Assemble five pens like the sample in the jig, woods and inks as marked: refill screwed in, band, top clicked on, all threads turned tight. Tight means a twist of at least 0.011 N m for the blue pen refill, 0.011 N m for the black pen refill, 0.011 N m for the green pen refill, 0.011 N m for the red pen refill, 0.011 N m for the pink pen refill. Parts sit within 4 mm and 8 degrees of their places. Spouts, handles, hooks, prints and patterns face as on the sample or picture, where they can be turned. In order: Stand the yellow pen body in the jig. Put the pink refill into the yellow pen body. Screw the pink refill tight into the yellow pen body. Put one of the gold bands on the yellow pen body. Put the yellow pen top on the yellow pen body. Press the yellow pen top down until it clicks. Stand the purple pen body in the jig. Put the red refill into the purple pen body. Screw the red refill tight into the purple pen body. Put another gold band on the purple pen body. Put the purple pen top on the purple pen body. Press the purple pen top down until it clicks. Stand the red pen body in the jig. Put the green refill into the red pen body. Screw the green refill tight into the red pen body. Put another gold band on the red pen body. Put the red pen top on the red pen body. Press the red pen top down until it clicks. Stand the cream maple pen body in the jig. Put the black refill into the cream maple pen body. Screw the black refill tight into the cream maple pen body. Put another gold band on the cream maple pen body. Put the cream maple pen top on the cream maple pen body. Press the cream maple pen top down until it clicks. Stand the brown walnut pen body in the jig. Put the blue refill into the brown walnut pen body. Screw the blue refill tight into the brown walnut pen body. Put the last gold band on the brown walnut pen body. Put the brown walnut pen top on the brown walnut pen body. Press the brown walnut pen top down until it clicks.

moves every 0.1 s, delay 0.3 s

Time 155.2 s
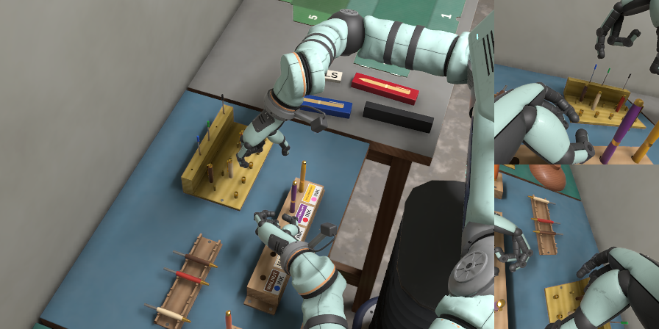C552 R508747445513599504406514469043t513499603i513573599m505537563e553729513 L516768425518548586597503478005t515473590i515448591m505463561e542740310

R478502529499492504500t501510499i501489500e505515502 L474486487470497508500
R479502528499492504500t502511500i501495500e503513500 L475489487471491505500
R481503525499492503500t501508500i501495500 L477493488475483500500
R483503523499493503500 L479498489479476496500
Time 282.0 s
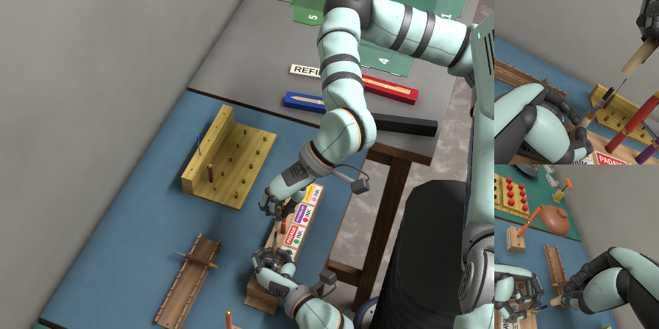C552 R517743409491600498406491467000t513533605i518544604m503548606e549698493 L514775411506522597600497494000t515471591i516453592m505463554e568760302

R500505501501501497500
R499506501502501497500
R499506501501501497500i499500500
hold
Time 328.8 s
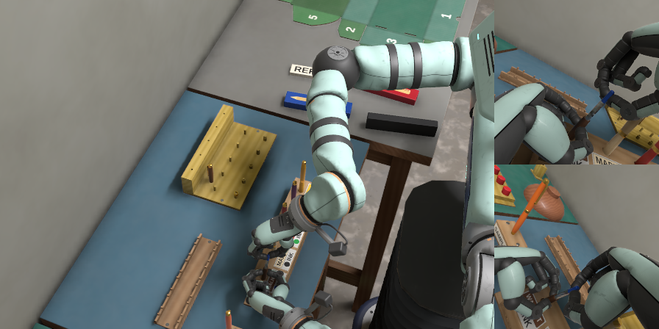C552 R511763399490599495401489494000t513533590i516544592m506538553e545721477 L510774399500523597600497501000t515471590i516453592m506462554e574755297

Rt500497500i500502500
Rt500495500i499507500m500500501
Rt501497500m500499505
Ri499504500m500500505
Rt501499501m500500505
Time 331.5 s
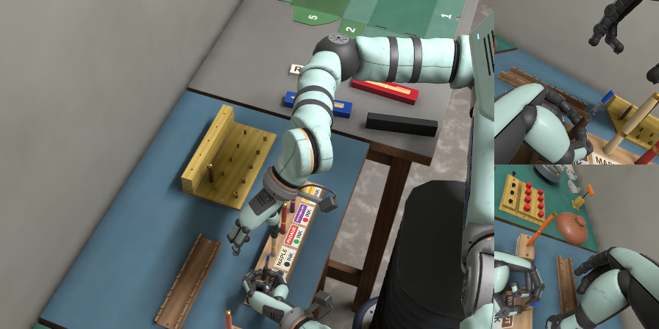C552 R506749399500600499412499452061t515500605i516583606m503564603e545718482 L510774399500523597600497501000t515471590i516453592m506462554e574755297

Rm500505499
R501498502t500506501i500497501m500498499
R495498504500498500500t500512501i500491501m500491500
R488498506500497500500t500515501i500489501m500488500
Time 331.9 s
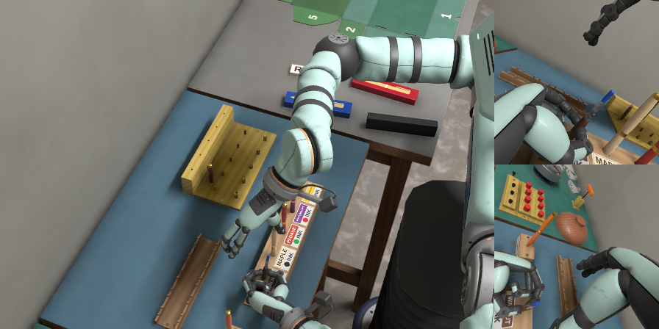C552 R506749399500600499412499452081t513490603i518589604m503589606e545718482 L510774399500523597600497501000t515471590i516453592m506462554e574755297

R481499509500496500500t499512500i500488500m500488500
R476499513501494500500t499511500i500489500m500488500
R476500520500492500500t500512500i500489500m500488500
R479503526500491500500t500513500i500489500m500488500
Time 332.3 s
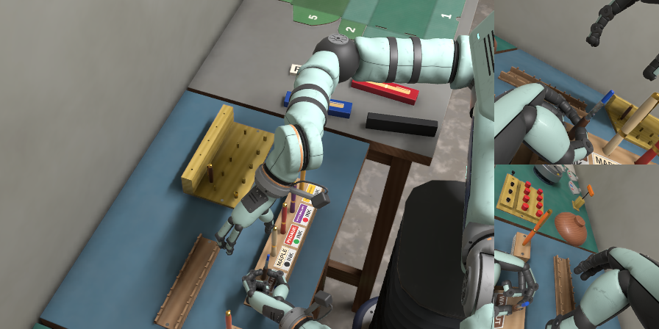C552 R501749401500600500414500450064t513503605i518579606m503579605e545719483 L510774399500523597600497501000t515471590i516453592m506462554e574755297

R490506533500492501500t500512500i500489500m500488500
R502509537500492501500t500510500i500488500m500488500
R508509538500492500500t500501499i500497499m500499499
R509509537500492500500t501505499i500495499m500498499
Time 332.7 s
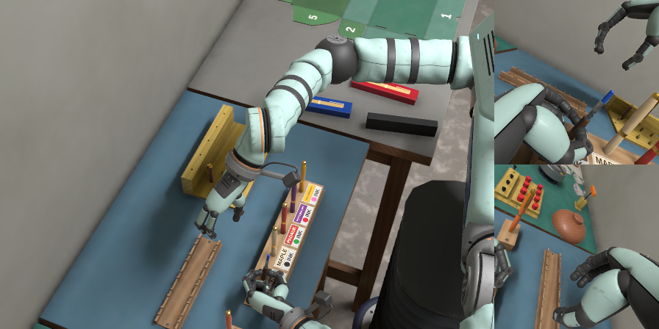C552 R491751410501600500420501439036t513516605i518565606m503565605e545722486 L510774399500523597600497501000t515471590i516453592m506462554e574755297

R509510537500492500500t500501500i500498500m500499500
R509510537500492499500t500504499i500496500m500497500
R509510537500492499500t500503499i500497499
R509510536501492500500t500501500i500498500
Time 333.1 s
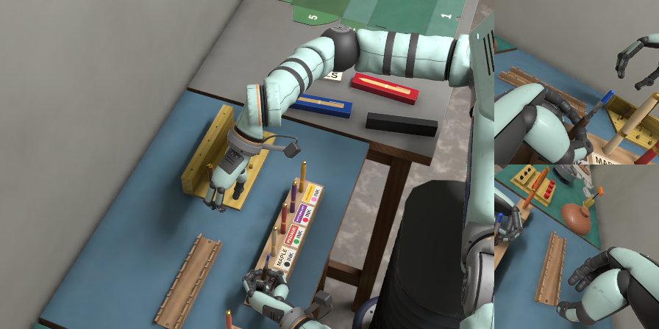C552 R493756427499600500429499430023t513523604i518557605m503559605e549729501 L510774399500523597600497501000t515471590i516453592m506462554e575755297

R508512533501493500500
R505514527500495499500t500502500i500498500m500499500
R502516517500497499500t500499500i500500501
R500517507t500501500i500499500m500500501
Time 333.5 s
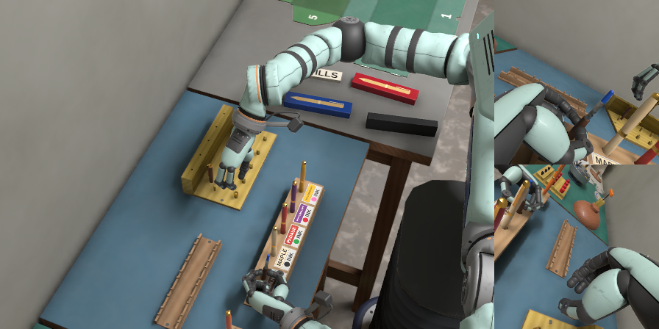C552 R497761443499600500438500422017t513525604i518554605m503556605e555734514 L510774399500523597600497501000t515471590i516453592m506462554e575755297

R500517502t500503499i500497499m500499500
R500515501t500499500i500500499m500501500
R501513501t500498501i500502500m500498500
R501511501
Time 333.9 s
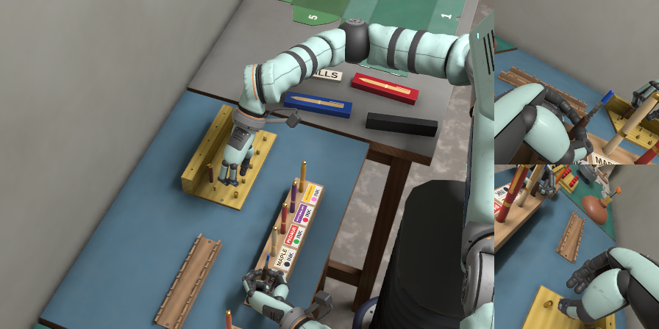C552 R497769449500600500441500419016t513526604i518553605m503556605e559740519 L510774399500523597600497501000t515471590i516453592m506462554e575755297

R502505501
R502500501
hold
hold
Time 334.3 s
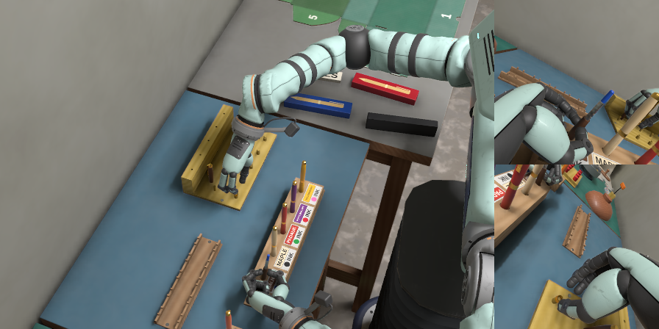C552 R497775449501600500441501420017t513524605i518554605m503554605e560744518 L510774399500523597600497501000t515471590i516453592m506462554e575755297

R501505500
R501511500
R501513500
R501512500e503512496
R501506501
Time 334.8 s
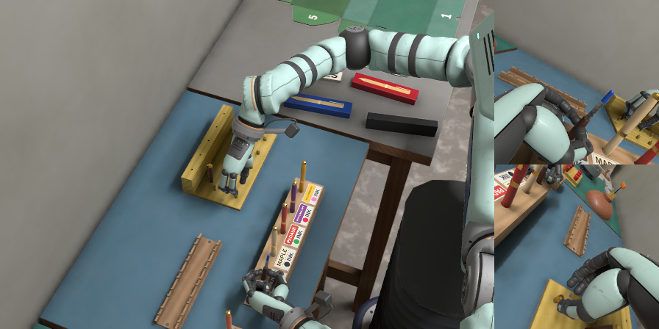C552 R497776449500600500441501420017t513524605i518554605m503554605e561744518 L510774399500523597600497501000t515471590i516453592m506462554e575755297

R502501501
hold
hold
Rt500504500i500498500m500497500
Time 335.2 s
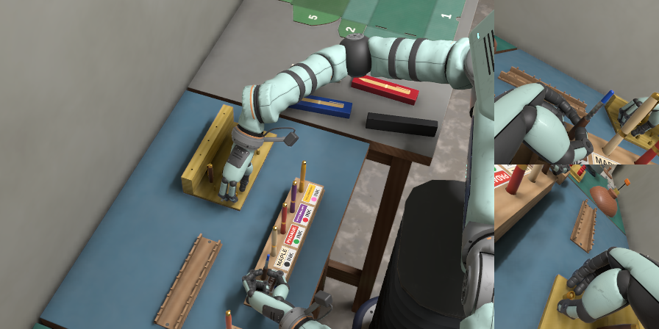C552 R496781448501600500441501420017t513524605i518554605m503554605e562748517 L510774399500523597600497501000t515471590i516453592m506462554e575755297

Rt500506500i500496500m500495500
Rt500506500m500495500
Rt500506500i500496500m500495500
Rt500506500i500496500m500495500
Rt500506500i500496501m500499500
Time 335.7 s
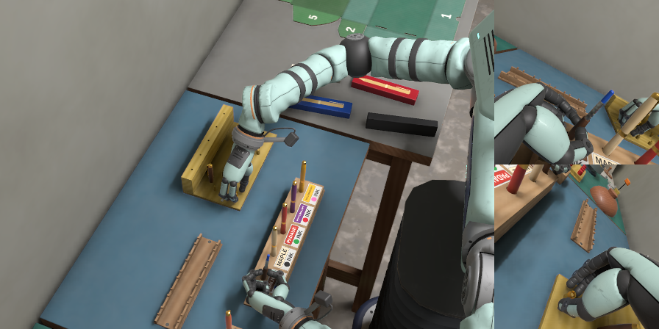C552 R497782448500600500441501420013t513527605i518553605m503552605e562748517 L510774399500523597600497501000t515471590i516453592m506462554e575755297

Rt500502499i500495500
Rt500500499
Rt500506498m500495499
Rt500507498i500499499
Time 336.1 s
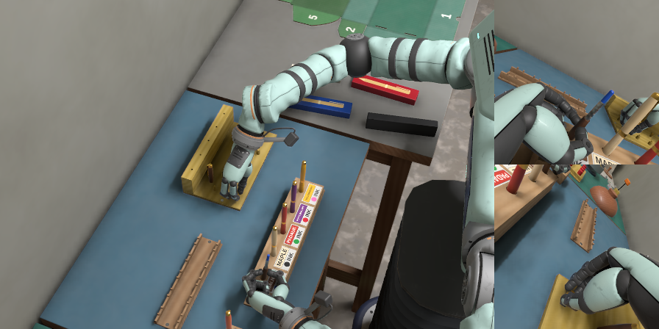C552 R497781448500600500441501420003t513532605i518548606m503548606e562748517 L510774399500523597600497501000t515471590i516453592m506462554e575755297

hold
Ri500498499
Rm501497498
hold
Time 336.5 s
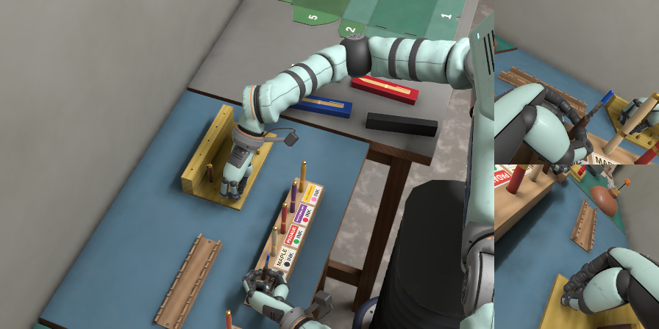C552 R497781448500600500441501420001t513533605i518546606m503547606e562748517 L510774399500523597600497501000t515471590i516453592m506462554e575755297

hold
R501492501
R501484501
R502474500
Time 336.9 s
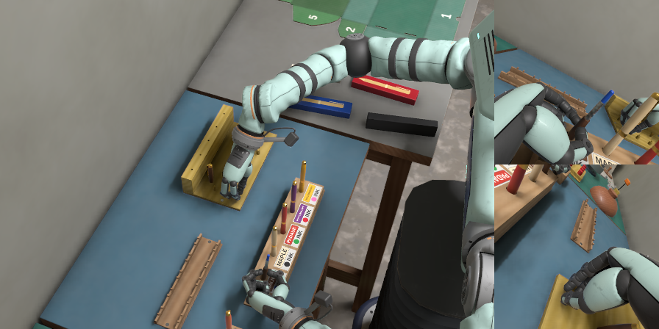C552 R497781448500600500441501420001t513534605i518547606m503547606e562748517 L510774399500523597600497501000t515471590i516453592m506462554e575755297

R502466497
R503463484499503501500
R505464469499505503500
R506470457498507503500
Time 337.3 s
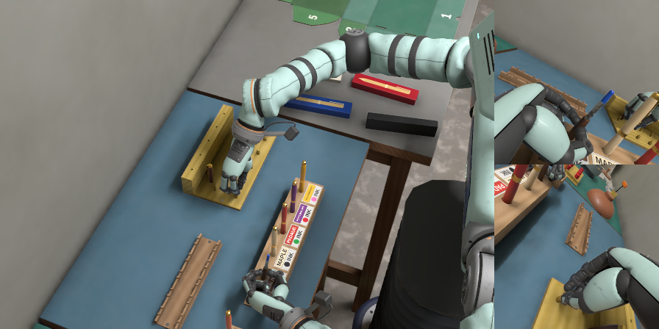C552 R496775448500600500441501420001t514534605i518547606m503547606e561745518 L510774399500523597600497501000t515471590i516453592m506462554e575755297

R507476449498509503500
R508479447498509504500
R508479447497508504500
R510480448497508503500t500506498i499497498m500496498
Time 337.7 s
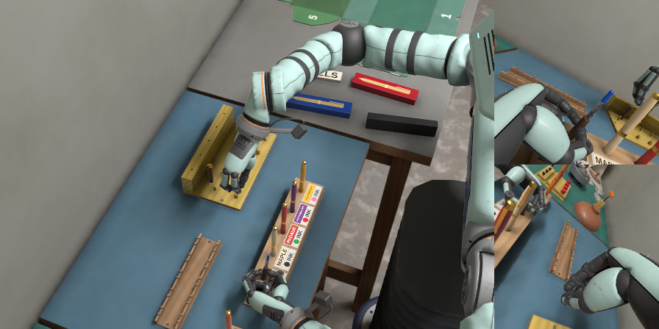C552 R498761436498600499435498424001t514534605i518547606m503547606e555736512 L510774399500523597600497501000t515471590i516453592m506462554e575755297

R513483452498508503500
R521490463499506503500e494494471
R528498475i500497499
R526504486
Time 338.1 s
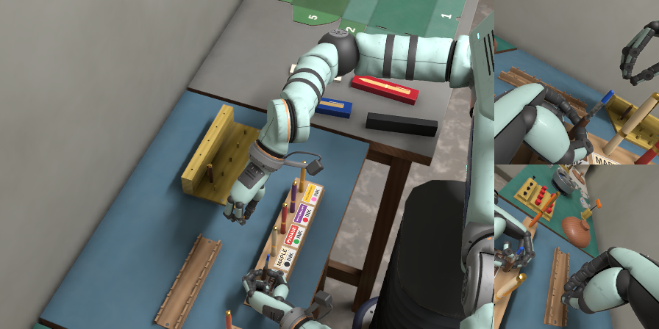C552 R501752412493600497426492433001t514534605i518547605m503547606e547728496 L510774399500523597600497501000t515471590i516453592m506462554e575755297

R520506492499500500500
R512504497t499505499
Ri500498500
hold
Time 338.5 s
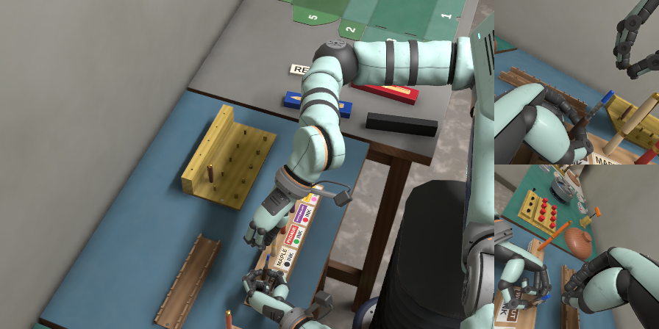C552 R511751399490599497422490438000t514534605i518547605m503547606e546726487 L510774399500523597600497501000t515471590i516453592m506462554e575755297

hold
R501501500
R501505500
R501507500
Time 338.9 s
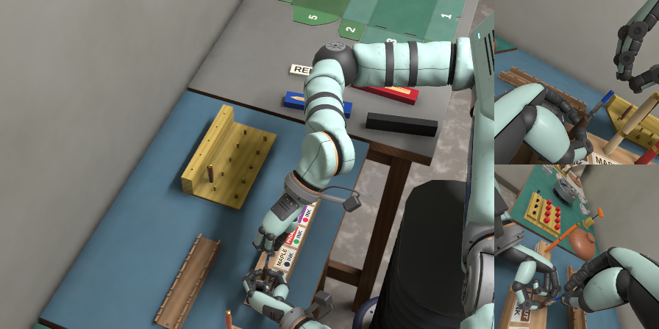C552 R513753398490599496422490438001t514534605i518547605m503547605e546727487 L510774399500523597600497501000t515471590i516453592m506462554e575755297

R501506500
R501503501
hold
hold
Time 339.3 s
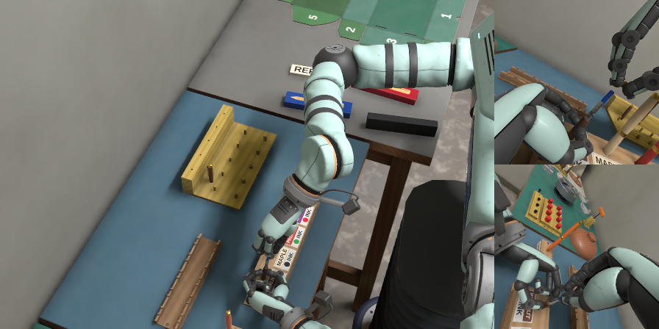C552 R513755398490599496423490438001t514534605i518547606m503547605e546729487 L510774399500523597600497501000t515471590i516453592m506462554e575755297

Rt498506498i499497499
hold
R501499501
R500500501t499506498
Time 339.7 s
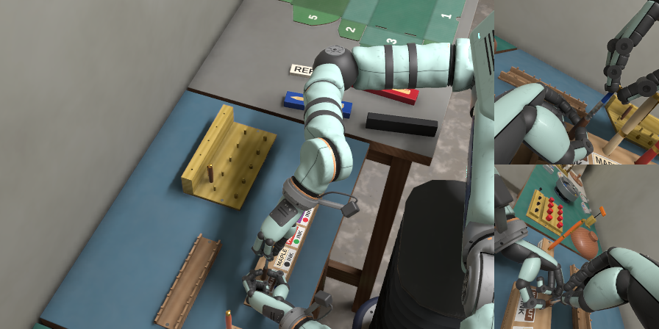C552 R513756398490599496422490438001t514534605i518547605m503547605e546730487 L510774399500523597600497501000t515471590i516453592m506462554e575755297

R501501501
hold
R501499501
R501499501i500496499
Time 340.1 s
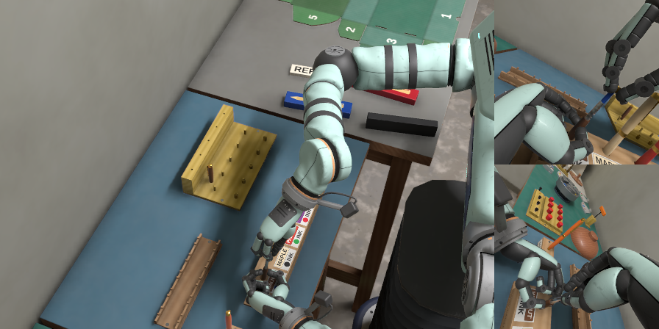C552 R513757398490599496422490438001t513534605i517547605m503547606e546730487 L510774399500523597600497501000t515471590i516453592m506462554e575755297

hold
hold
R502502500
R501506500
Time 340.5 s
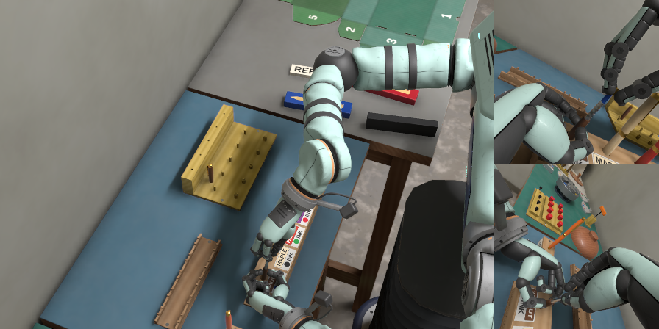C552 R513757398490599496422490438001t513534605i517547606m503547606e546730487 L510774399500523597600497501000t515471590i516453592m506462554e575755297

R500509501
R499511500501500498500 L501498501
R497511499502500495500 L500498501
R496510499503500493500
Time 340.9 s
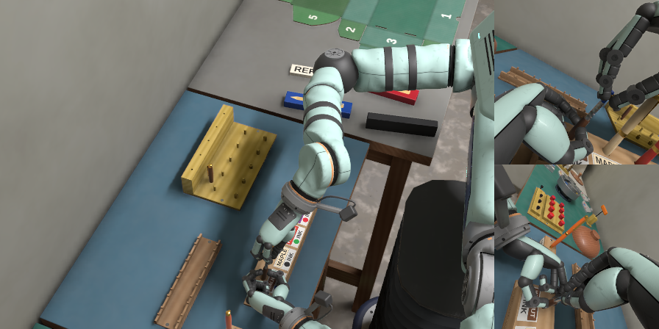C552 R512760397490599496423490438000t513534605i518546606m503547606e546731486 L510774399500523597600497501000t515471590i516453592m506462554e575755297

R497509499502500494500 L500499500
R499508499501500497500 L500499500
R500504500
L501498501
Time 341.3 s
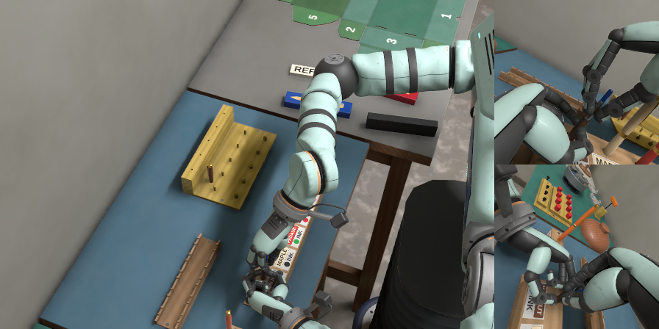C552 R511765397498600499422498437001t513533605i518546605m503547606e546733484 L509774399500523597600497501000t515471590i516453592m506462554e574755297

hold
hold
Rt499505498i500499499m500497499
Rt500502500m500499500
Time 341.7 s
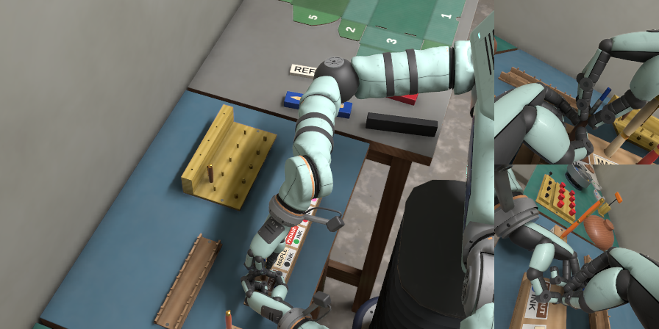C552 R510767397500600500422500437001t513533605i518546605m503547606e546734483 L509774398500523597600497501000t515471590i516453591m506462554e574755297

Rt500499500i500501500m500501500
Rt500499500m500501500
Rt500498499i500502500m500502499
Ri500503500m500503499
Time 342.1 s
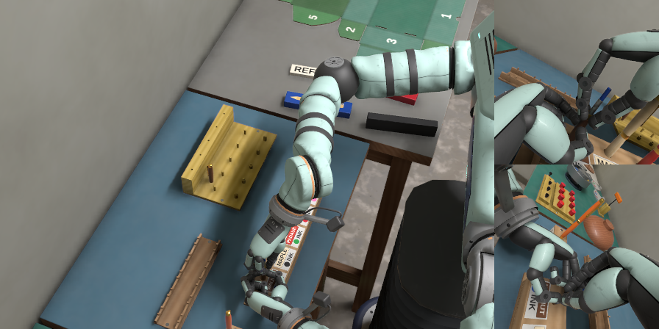C552 R510767397500600500422500437002t513532605i518546605m503547606e546734483 L509774398500523597600497501000t515471590i516453591m506462554e574755297

Rt500493499i500506500m500506499
Rt500492500i500507500m500507500
Rt500494500m501504500
hold
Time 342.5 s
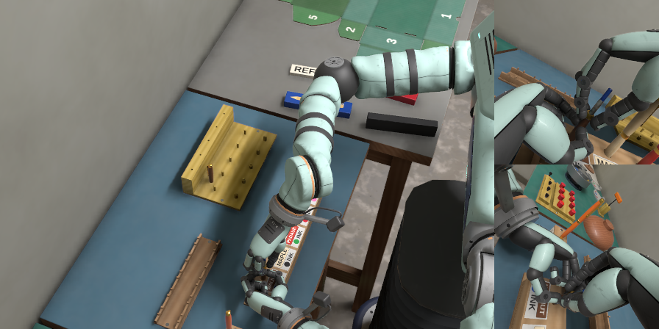C552 R510767397500600500422500437006t513530605i518549605m503550605e546734483 L509774398500523597600497501000t515471590i516453591m506462554e574755297

R502497501 Lt500497498i500503498
R502488501
R501477501
R499470501
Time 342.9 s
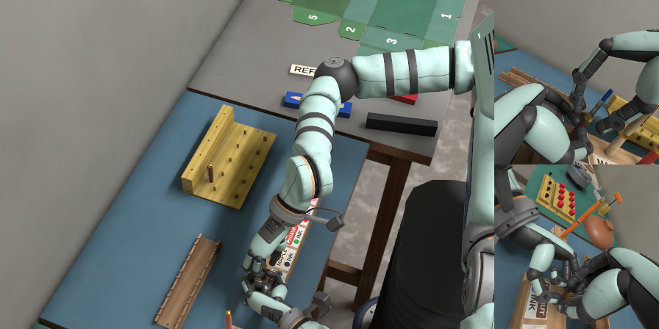C552 R510767397500600500422500437018t513524605i518555605m504555605e546734483 L509774398500523597600497501000t515471590i516453591m506462554e574755297

R494469504
R480479514500498499500
R468490527500495500500
R472499540500489500500
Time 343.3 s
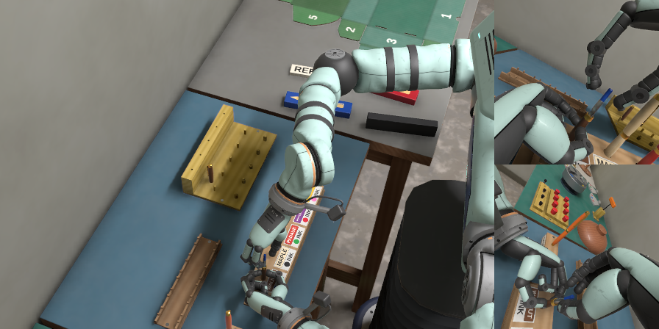C552 R510757397499600500422500437019t513524605i518555605m504555605e545729483 L509774398500523597600498501000t515471590i516453591m506462554e574755297

R481503550500483500500
R487504553500480500500
R489504553500480500500
R489504552500480500500
